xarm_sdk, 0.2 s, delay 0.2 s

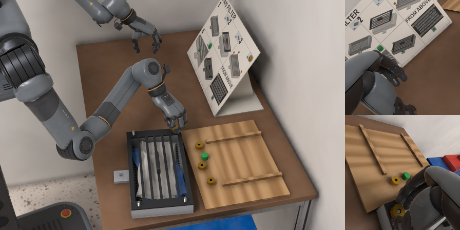R 524 -224 71, 2 1 -100, 37 -93 0, 22, tips 14 24 124, 25 63 124, 6 61 124, -14 43 56. L 573 131 154, -1 2 -100, -95 32 2, 46, tips 17 -16 124, 26 -78 125, 6 -78 125, -15 -78 121. Base. Camera -52 -1448 1307, 32 68 -66, 90 -43 -1
right.set_servo_cartesian([523.9, -224.4, 71.3, -179.9, -1.0, 21.4])
right.set_gripper_position(192)
right.move_thumb(14.1, 23.7, 123.5)
right.move_index(25.0, 63.1, 124.4)
right.move_middle(5.6, 60.9, 124.4)
right.move_ring(-13.6, 42.9, 56.3)
left.set_servo_cartesian([572.9, 130.9, 154.2, 179.1, 0.8, -109.0])
left.set_gripper_position(404)
left.move_thumb(17.0, -15.9, 123.6)
left.move_index(26.4, -77.9, 124.8)
left.move_middle(5.6, -78.1, 124.8)
left.move_ring(-15.4, -78.4, 120.7)
base.move(0.0, 0.0, 0.0)

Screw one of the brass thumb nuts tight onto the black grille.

right.set_servo_cartesian([525.2, -222.5, 71.8, -179.9, -0.5, 47.0])
right.set_gripper_position(295)
right.move_thumb(16.0, 21.4, 123.3)
right.move_index(26.1, 70.6, 124.4)
right.move_middle(5.6, 71.5, 124.1)
right.move_ring(-13.5, 39.8, 63.7)
left.set_servo_cartesian([572.9, 130.7, 154.5, 179.1, 0.8, -109.0])
left.set_gripper_position(406)
left.move_thumb(16.9, -15.0, 123.8)
left.move_index(26.5, -78.1, 124.8)
left.move_middle(5.6, -78.6, 124.1)
left.move_ring(-15.2, -78.6, 120.7)
base.move(-0.2, 0.0, 0.0)
